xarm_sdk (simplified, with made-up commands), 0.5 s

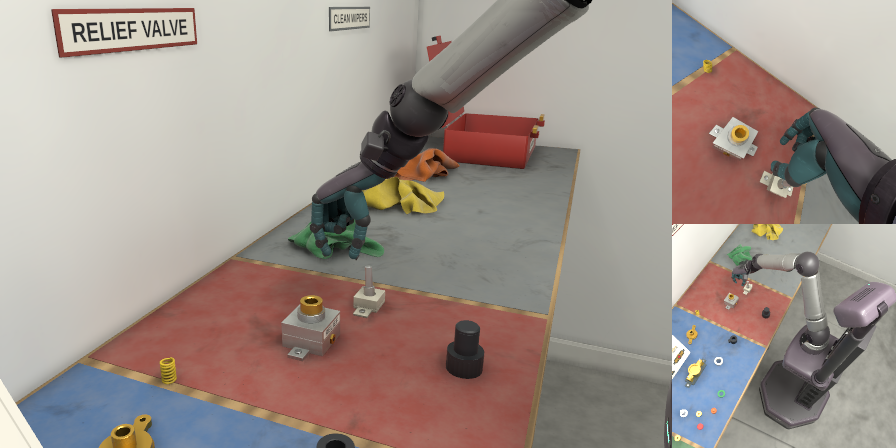R 597 -113 122, -6 6 -100, 99 10 -5, 16, tips 15 25 124, 15 68 126, 6 43 75, -10 40 66, -22 40 58. Camera 201 579 461, 47 -81 -35, -86 -50 0
arm.set_servo_cartesian([596.6, -113.0, 121.8, -176.9, -3.7, 95.5])
arm.set_gripper_position(143)
arm.move_thumb(14.6, 24.8, 124.4)
arm.move_index(15.3, 68.4, 125.8)
arm.move_middle(6.2, 43.5, 74.6)
arm.move_ring(-9.6, 39.9, 65.6)
arm.move_little(-21.9, 40.2, 58.2)

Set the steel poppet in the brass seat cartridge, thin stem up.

arm.set_servo_cartesian([589.5, -188.7, 84.5, -173.2, -9.3, 95.1])
arm.set_gripper_position(155)
arm.move_thumb(14.7, 24.5, 124.4)
arm.move_index(15.2, 68.7, 126.1)
arm.move_middle(6.2, 43.5, 74.2)
arm.move_ring(-9.6, 39.9, 65.5)
arm.move_little(-20.9, 39.2, 59.7)
